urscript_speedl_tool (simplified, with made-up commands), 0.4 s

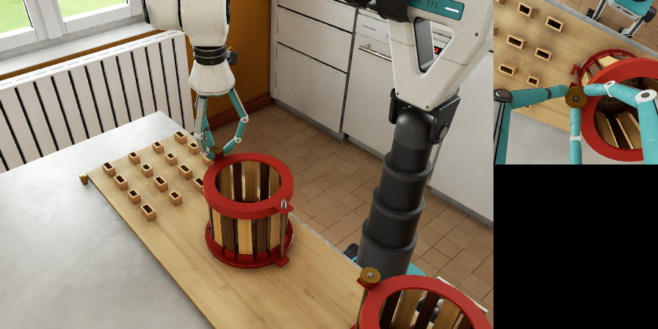R -72 548 739, -1 100 0, 56 1 -83, 24, tips 0 -18 199, 16 9 198, -17 9 199. Base. Camera 1635, -1 62 78, 100 2 0

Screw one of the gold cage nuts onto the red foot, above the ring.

speedl(in_tool([-0.001, -0.001, 0.000, 0.00, 0.00, 0.31]), a=5)
rq_move(215)
set_thumb([0.000, -0.023, 0.005])
set_index([0.029, 0.013, 0.009])
set_middle([-0.029, 0.016, 0.009])
set_base([0.000, 0.000, 0.000])
